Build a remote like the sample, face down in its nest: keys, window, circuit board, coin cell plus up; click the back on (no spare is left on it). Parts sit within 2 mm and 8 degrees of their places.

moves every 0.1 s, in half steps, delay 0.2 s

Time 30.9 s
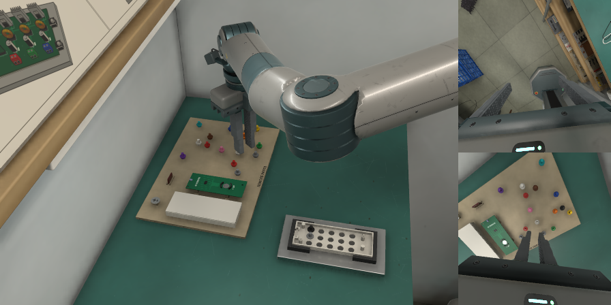C541 R500684469501600500581500559020e529604389 L649619292500600500424500565128e715561240

R497510510
R500506504
R502504501
hold
hold
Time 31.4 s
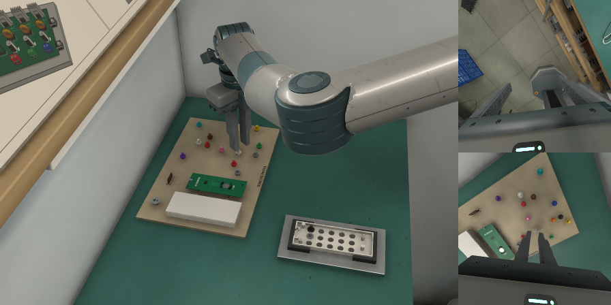C541 R498687473500600500580500560020e527605395 L649619292500600500424500565128e715562240

hold
R502498501
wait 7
R504496497
hold
hold
hold
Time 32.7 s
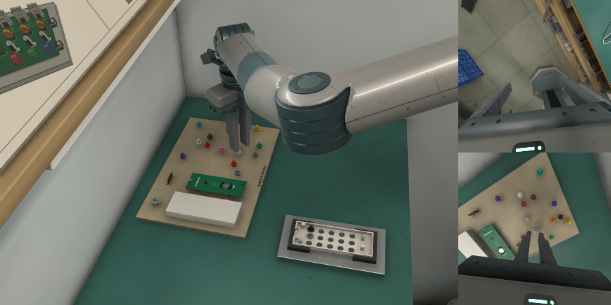C541 R498687473500600500580500560020e527606395 L649619292500600500424500565128e715562240

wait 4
R502508501500500500496
R504518502
R504522502
R502518501
R503512499
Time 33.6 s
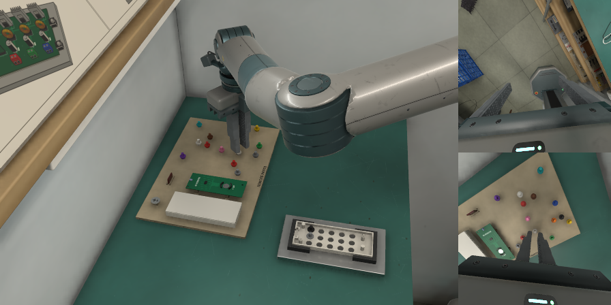C541 R498689473500600500580500560016e527606395 L649619292500600500424500565128e715562240

R503508499
hold
hold
hold
R502496501500500500484
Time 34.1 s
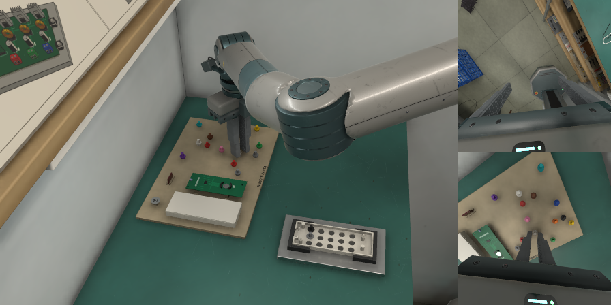C541 R498692473500600500580500560016e528608395 L649619292500600500424500565128e715562240

hold
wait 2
R504496500
R504482500
R504464496
R515444474
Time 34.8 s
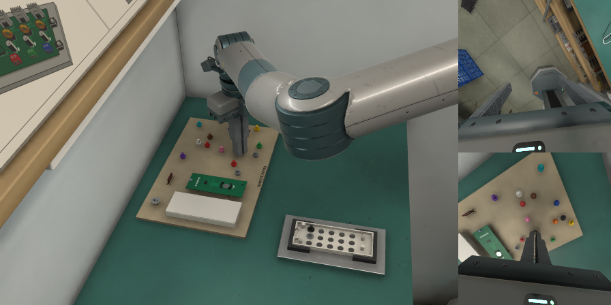C541 R498692473500600500580500560005e528608395 L649619292500600500424500565128e715562240

R527436446
R542448414
R554470391
R562488379
R563496377
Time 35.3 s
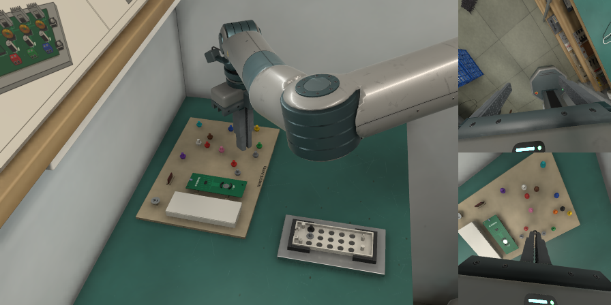C541 R503681463499600500580500560005e531601381 L649619292500600500424500565128e715562240

R563498377498500499500
R561500376
R561500376
R562500374
R564498375
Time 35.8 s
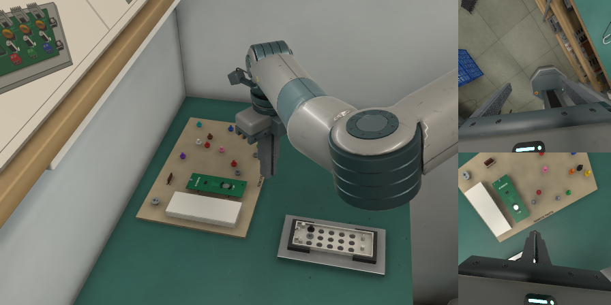C541 R514681439499600500580501560005e542599360 L649619292500600500424500565128e715561240

R563500377
R557502388
R548508403
R534516432
R520522459
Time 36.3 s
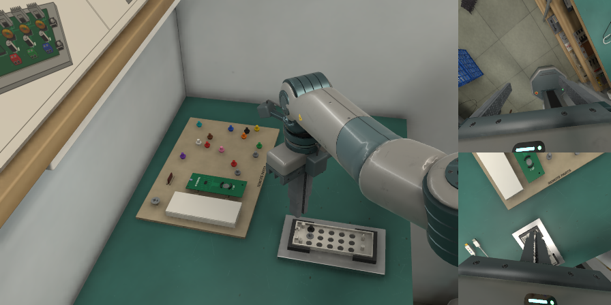C541 R528681410499600500580500560005e567597335 L649619292500600500424500565128e715561240

R512524481
R504520496
R502512501
R501506503
hold
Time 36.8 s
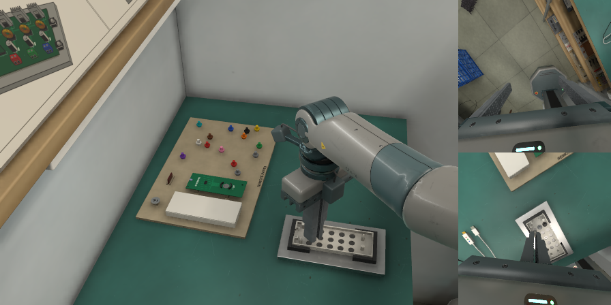C541 R532685402500600500580500560005e573599331 L649619292500600500424500565128e715561240

hold
R500500500
hold
hold
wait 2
R501500503
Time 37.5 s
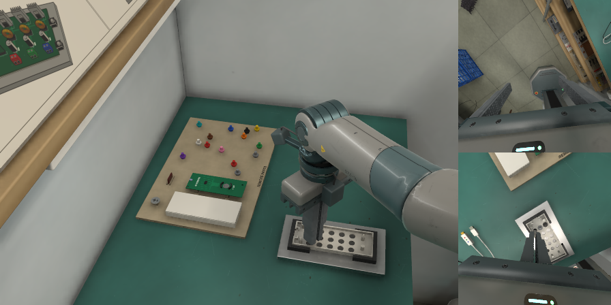C541 R532686402500600500580500560005e573599331 L649619292500600500424500565128e715561240

R500500504
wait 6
R502504501
R500510500
R500514500
R499514502
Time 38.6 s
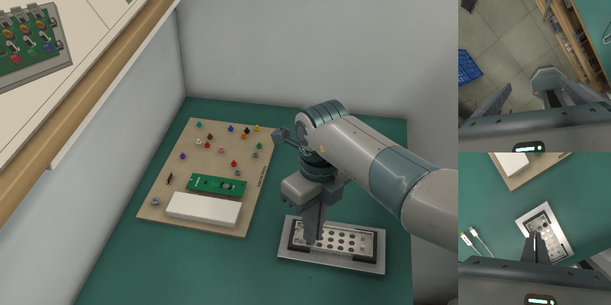C541 R531686403500600500580500560005e573600332 L649619292500600500424500565128e715561240

R501512503
R501510503
R502506501
R502506501
hold
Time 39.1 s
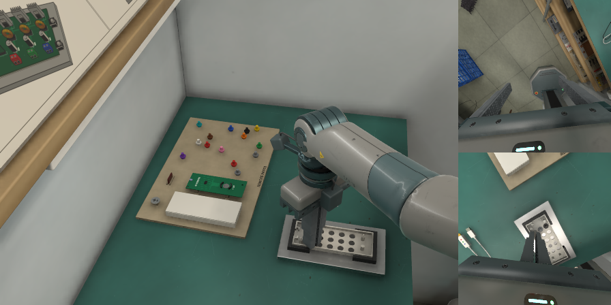C541 R531689402500600500580500560005e573602332 L649619292500600500424500565128e715561240

hold
R501500503500498500510
R501500503500498500505
hold
hold
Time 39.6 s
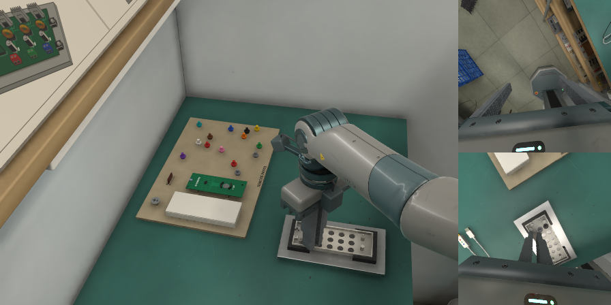C541 R532690402500600500580500560015e573603332 L649619292500600500424500565128e715561240

hold
hold
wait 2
R499498502
R499484502
R496468507500502500500
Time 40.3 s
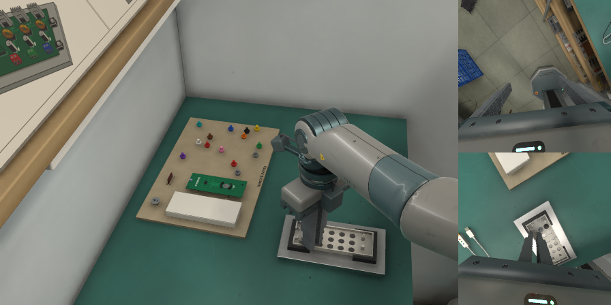C541 R532690402500600500579500561010e573603332 L649619292500600500424500565128e715561240

R481460535500504500500
R462464568500508500500e431478546
R442478599500510500500
R433490614500510500510
R430496619500510500500
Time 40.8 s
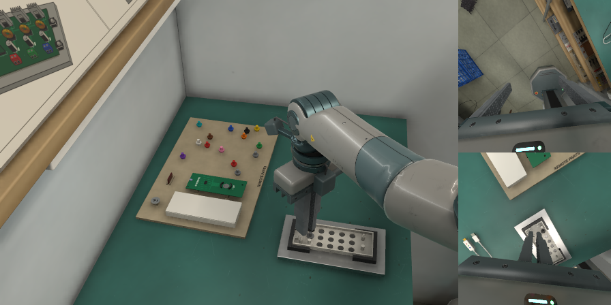C541 R527684409500600500581500558010e568599335 L649619292500600500424500565128e715561240

R429498621500510500500
R429498621500510500500
R432498620502510501500
R432498620501510503500
R431498618501510503500
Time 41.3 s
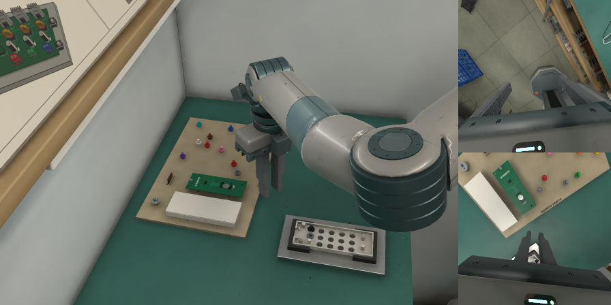C541 R510684437501600500586499551020e542601361 L649619292500600500424500565128e715562240

R435500609501510503500
R443502597501508503500
R459506574501506503500
R473510549501504503500
R485512526
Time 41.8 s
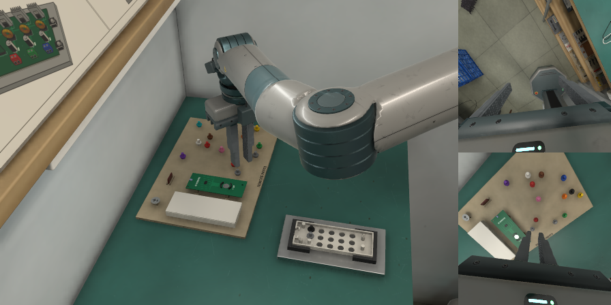C541 R497684460501600500589500546020e531603383 L649619292500600500424500565128e715562240

R494510513
R497508505500502500500
R501506503500502500500
hold
hold
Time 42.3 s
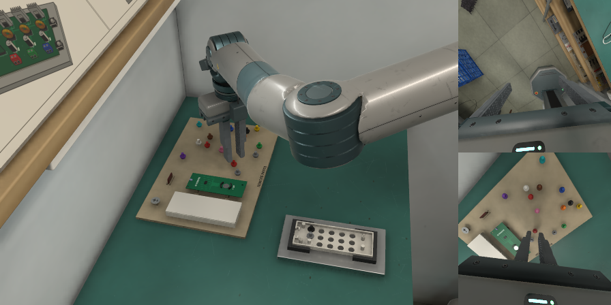C541 R495687463500600500590500544020e529605387 L649619292500600500424500565128e715562240

hold
hold
hold
R504496500
R505496498
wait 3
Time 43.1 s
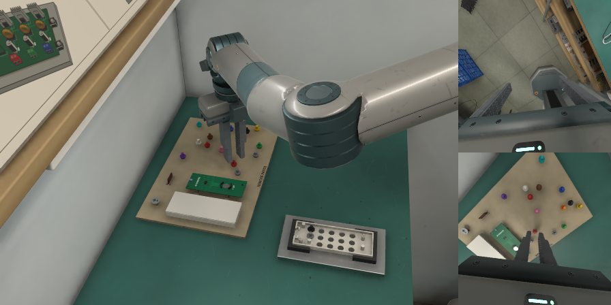C541 R495687463500600500590500544020e529605387 L649619292500600500424500565128e715562240

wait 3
R502508501500500500496
R503518499
R503522499
R500518500
R500512500
